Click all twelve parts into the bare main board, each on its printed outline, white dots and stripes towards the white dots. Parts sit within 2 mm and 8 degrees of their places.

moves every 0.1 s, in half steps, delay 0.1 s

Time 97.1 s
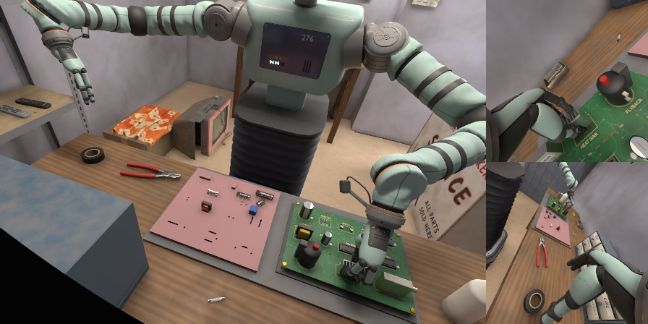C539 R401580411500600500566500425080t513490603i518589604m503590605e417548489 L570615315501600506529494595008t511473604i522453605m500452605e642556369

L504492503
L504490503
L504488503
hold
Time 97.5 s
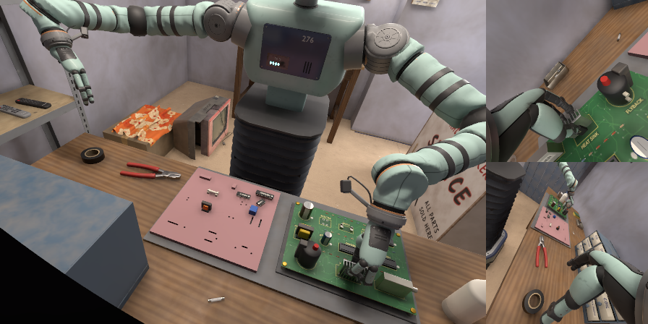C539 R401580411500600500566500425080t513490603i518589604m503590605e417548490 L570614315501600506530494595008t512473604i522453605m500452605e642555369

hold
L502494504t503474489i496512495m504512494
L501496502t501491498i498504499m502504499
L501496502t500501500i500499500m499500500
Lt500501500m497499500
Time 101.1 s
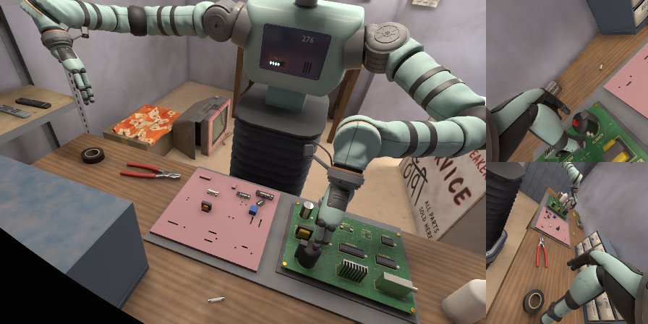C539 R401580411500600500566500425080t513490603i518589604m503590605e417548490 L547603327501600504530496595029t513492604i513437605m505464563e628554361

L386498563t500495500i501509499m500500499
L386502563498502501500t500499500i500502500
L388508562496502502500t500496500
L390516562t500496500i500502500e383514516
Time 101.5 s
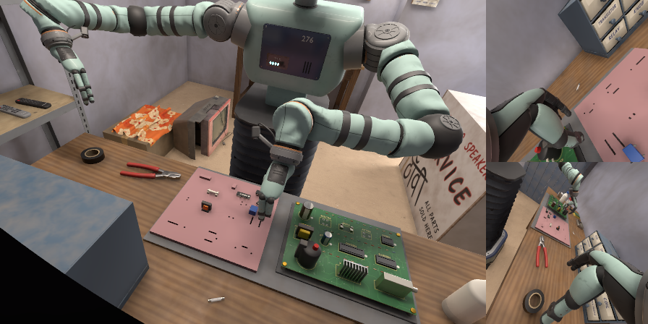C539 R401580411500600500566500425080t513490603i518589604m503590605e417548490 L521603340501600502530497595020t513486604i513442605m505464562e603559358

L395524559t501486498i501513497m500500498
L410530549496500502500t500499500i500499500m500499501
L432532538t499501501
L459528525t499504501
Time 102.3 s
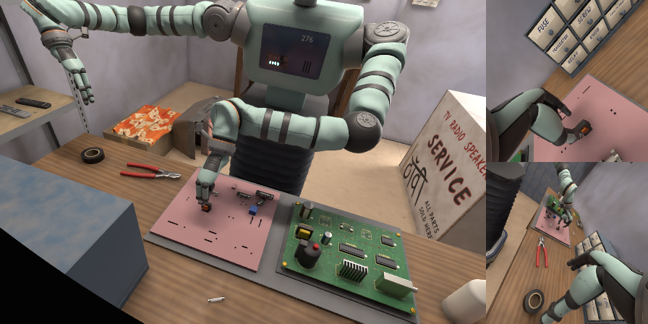C539 R401580411500600500566500425080t513490603i518589604m503590605e417548490 L491614356501600500530500595017t513481605i513441605m505463563e573565367

hold
hold
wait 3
L504500503
L504504503500502500500
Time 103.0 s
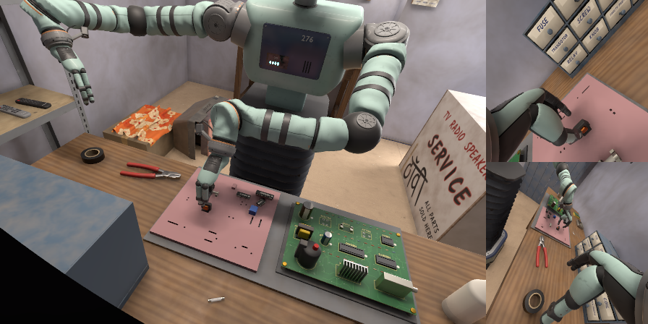C539 R401580411500600500566500425080t513490603i518589604m503590605e417548490 L491615356500600500530500595017t513481605i513440605m505463563e573566367

L504510503
L504516503
L502520504
L502520504
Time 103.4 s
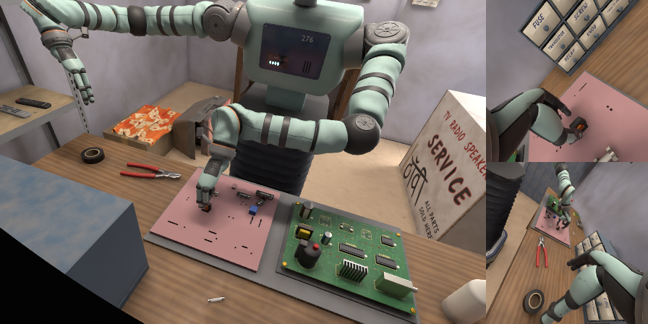C539 R401580411500600500566500425080t513490603i518589604m503590605e417548490 L491619356501600500531500595017t513481605i513440605m505463563e573567368

L503514501
L503506501
hold
hold
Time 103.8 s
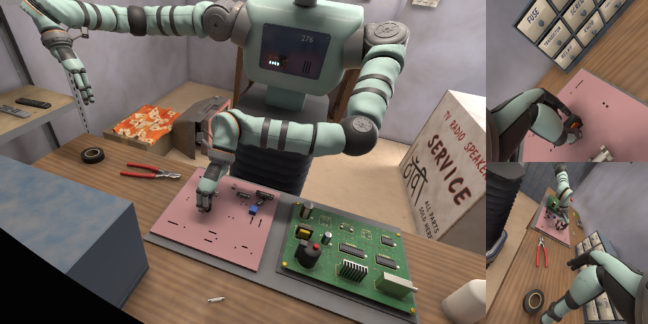C539 R401580411500600500566500425080t513490603i518589604m503590605e417548490 L491621356500600500531500595017t513481605i513440605m505463563e573569369

hold
Lt500494500i499504500
hold
Lt500494500i500504500
Lt500495500i500505500
Lt500495500i500505500
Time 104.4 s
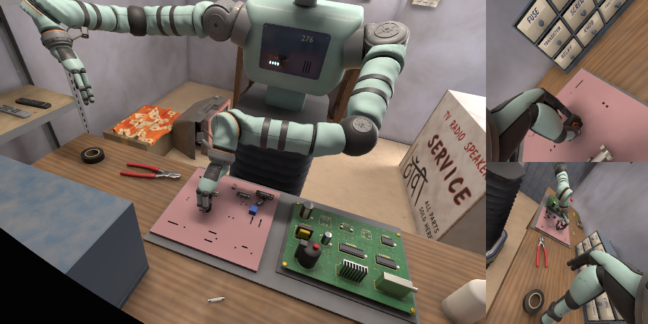C539 R401580411500600500566500425080t513490603i518589604m503590605e417548490 L491621356500600500531500595010t513476605i513444605m505463563e573569369

Lt500495500i500505500
Lt500496499m500500499
Lt501492497i502507497m500500497
Lt501489496i502511496
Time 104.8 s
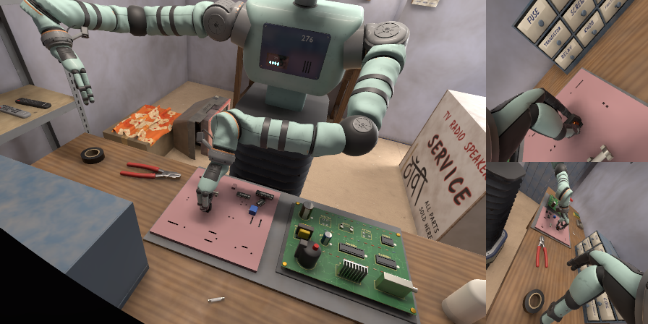C539 R401580411500600500566500425080t513490603i518589604m503590605e417548490 L491621356500600500531500595006t513473605i513446606m505463562e573569369

Lm500500497
L503494501t501488497i501511497m500500497
L503490501
L503482501m500500497
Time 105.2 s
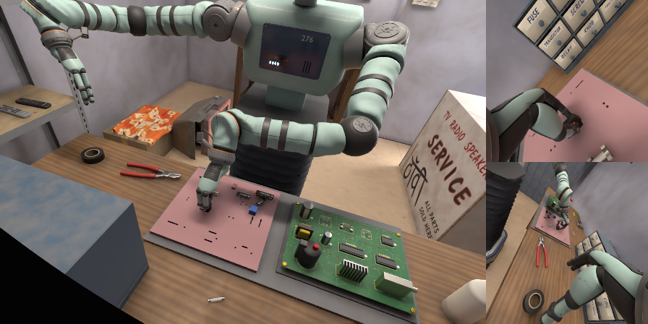C539 R401580411500600500566500425080t513490603i518589604m503590605e417548490 L491621356500600500531500595005t513472605i513447605m505463558e573568368

L503468501e500482491
L512456501
L527446500500502500500t501489496m500500498
L550446497
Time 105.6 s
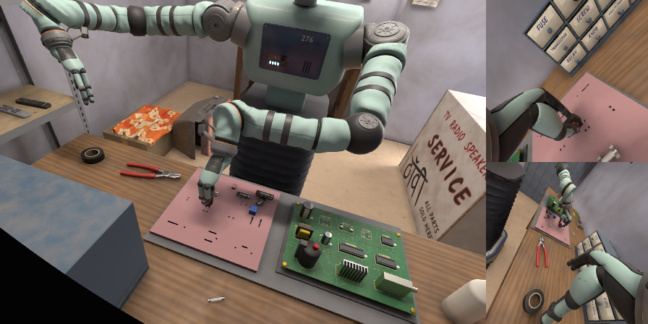C539 R401580411500600500566500425080t513490603i518589604m503590605e417548490 L494612356500600500532500595005t513472605i513447605m505463556e576565365

L575452494
L601464492m500500498
L621478491e611488476
L631488490e624486485
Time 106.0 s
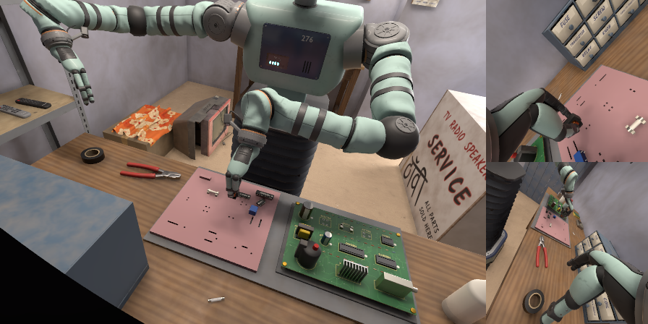C539 R401580411500600500566500425080t513490603i518589604m503590605e417548490 L514605354500600500532500595005t513472604i513447605m505463553e595562360

L635494489e631486499
L635498489502500499500e635482511
L634500491
L630502491
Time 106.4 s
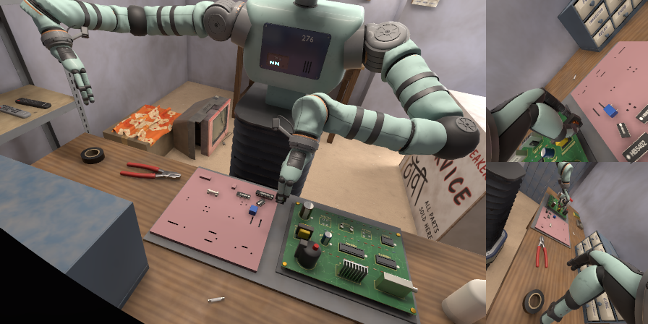C539 R401580411500600500566500425080t513490603i518589604m503590605e417548490 L543604352499600500532500595005t513472604i513447605m505463553e625558362

L623504490
L603512491
L575520494
L547528496
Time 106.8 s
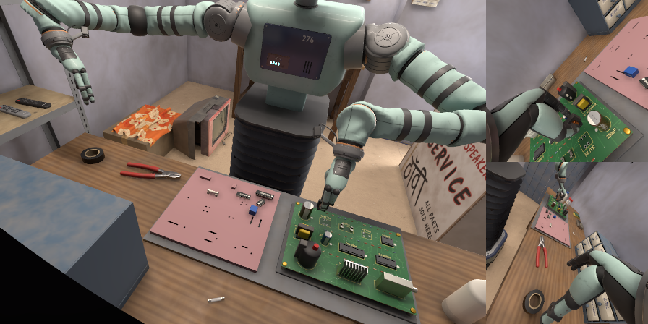C539 R401580411500600500566500425080t513490603i518589604m503590605e417548490 L565607350500600500532500595005t513472604i513447605m505463553e647552372

L524532499
L509532500
L503526501
L504518503
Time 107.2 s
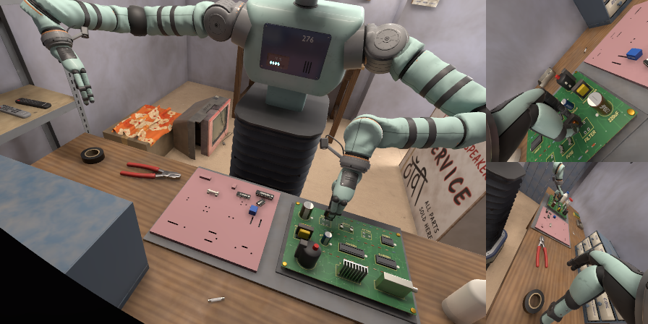C539 R401580411500600500566500425080t513490603i518589604m503590605e417548490 L568614350500600501532500595005t513472604i513447605m505463553e649555374

L504510503
hold
hold
hold
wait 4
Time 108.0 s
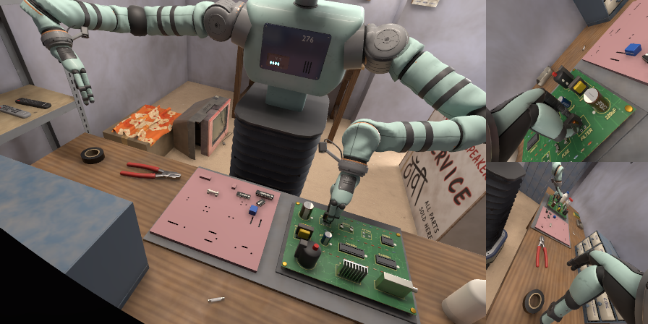C539 R401580411500600500566500425080t513490603i518589604m503590605e417548490 L568616350500600500532500595005t513472604i513447605m505463553e649556375

hold
L501498502500502500500
L501500502498504501500
L501502502498506501500
L502506504500506500500
L502506504500504500500
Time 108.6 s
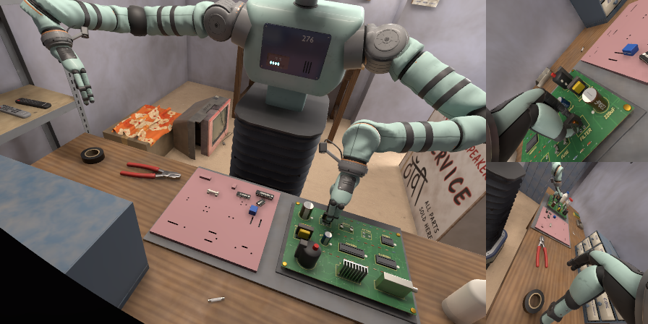C539 R401580411500600500566500425080t513490603i518589604m503590605e417548490 L568617350500600500535500594005t513472604i513447605m505463553e650556375

L501506502
hold
L501500502
hold
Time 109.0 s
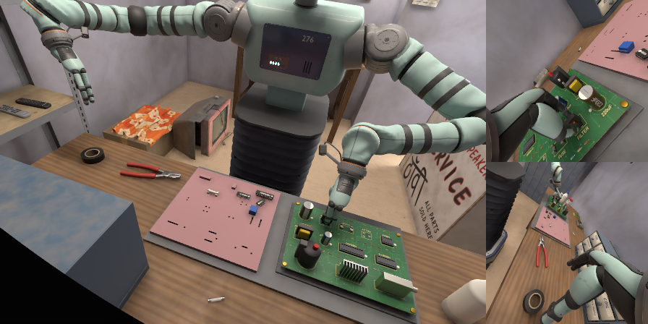C539 R401580411500600500566500425080t513490603i518589604m503590605e417548490 L568618350500600500536500593005t513472604i513447605m505463553e649557375

hold
hold
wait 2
L501498502
hold
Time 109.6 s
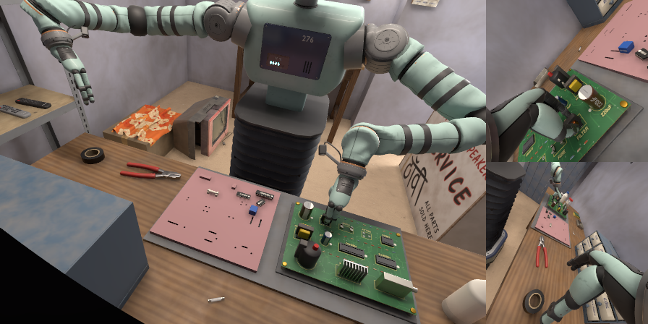C539 R401580411500600500566500425080t513490603i518589604m503590605e417548490 L568618350500600500536500593005t513472604i513447605m505463553e649557375

Lt500490497i502512496
hold
hold
L501502502t502479492i504522491m500500501
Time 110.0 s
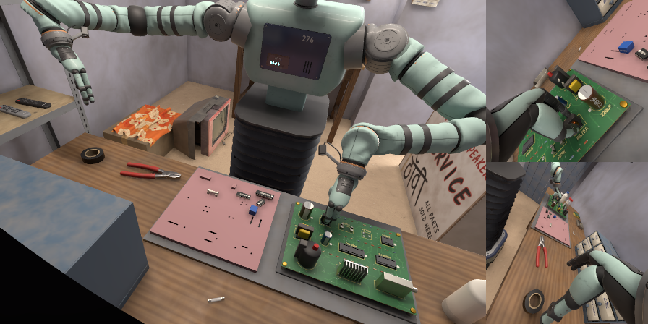C539 R401580411500600500566500425080t513490603i518589604m503590605e417548490 L567618350500600500536500593005t512473604i513447605m505463553e649557375

L501508502t504466482i507534481e496500497
L501514502t506459474i509539473
L501520502
L503524501m500500499
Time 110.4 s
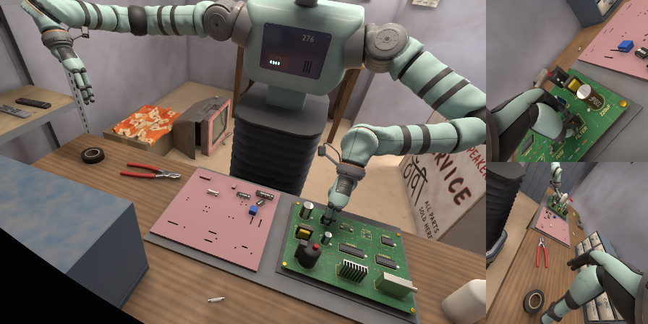C539 R401580412500600500566500425080t513490603i518589604m503590605e417548490 L567619350500600499536501593003t512471604i513448605m505463554e649557375

L502526499t507460474
L502526499i509539474
L502522499
L502512499
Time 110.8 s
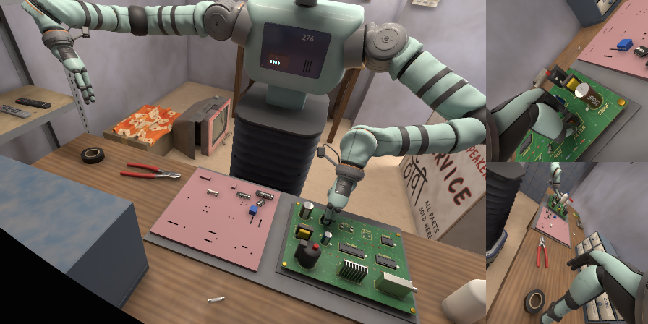C539 R401580412500600500566500425080t513490603i518589604m503590605e417548489 L567620351500600499536501593003t511471604i513447605m505463553e649558375

L502502499
L502494499
L502488499
L502486499
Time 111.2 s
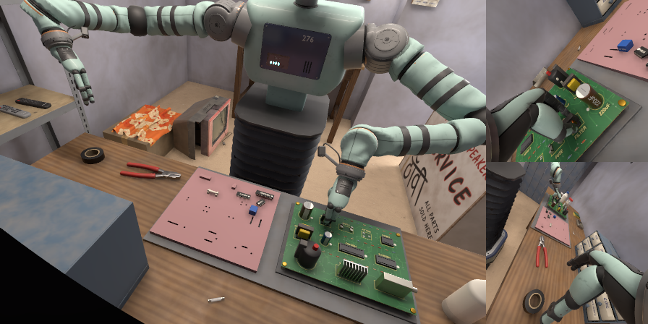C539 R401580411500600500566500425080t513490603i518589604m503590605e417548489 L567619350500600500536500593003t512471604i513448605m505463553e649557375

L500486500
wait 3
L500492500t503477490i504522490
L500498500t499500500i500501500
Lt500501500i500499500
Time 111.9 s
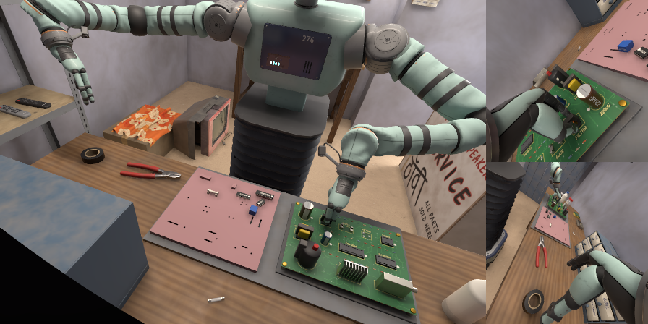C539 R401580411500600500566500425080t513490603i518589604m503590605e417548490 L567619350500600500536500593004t512472604i513448605m505463553e649558375

Lt500501500i500498500
L503494501t500501499i500498499
L501488502t500501499i500498500
L495476503502500504500t501508499i500494500m500501504
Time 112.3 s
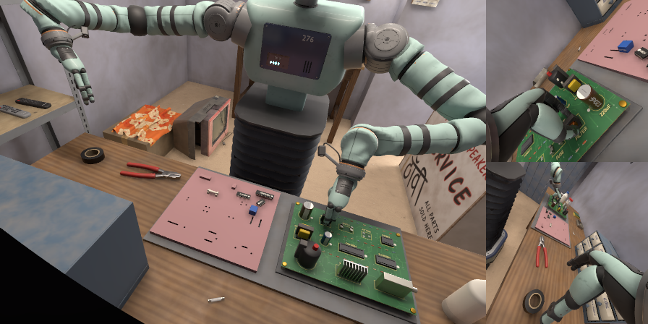C539 R401580411500600500566500425080t513490603i518589604m503590605e417548490 L567619350500600500536500593008t512475604i513445605m505463553e649557375

L482464504505500511500t501508500m500500505
L461456506508500521500t501505500i500498500m500500506
L436456507512500532500t500500501m500500505
L413464510516502541500m500500504e472516485
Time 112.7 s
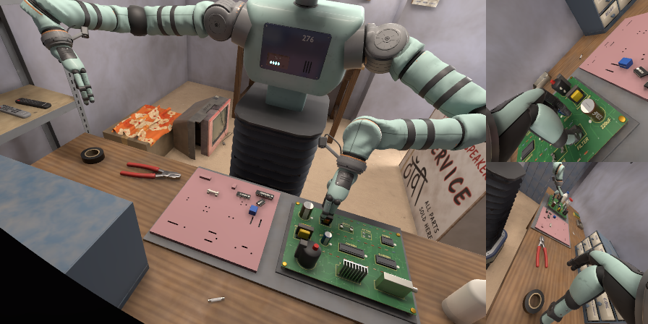C539 R401580411500600500566500425080t513490603i518589604m503590605e417548490 L560611351488599504536500593017t513482604i513440605m505463558e647556373

L399478512520502548500e462536487
L393500513519500551500m500500502e456562497
R503496501 L394518512518500549500
L412528512515500544500
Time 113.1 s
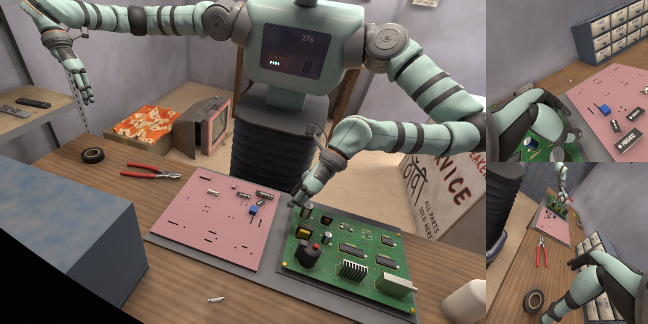C539 R401580411500600500566500425080t513490603i518589604m503590605e417548490 L540608353460590516537500593016t513481605i513441605m505463561e641563371

L434534511513500536500
L461532506507500523500
L482524504504500512500
L495516503501500506500
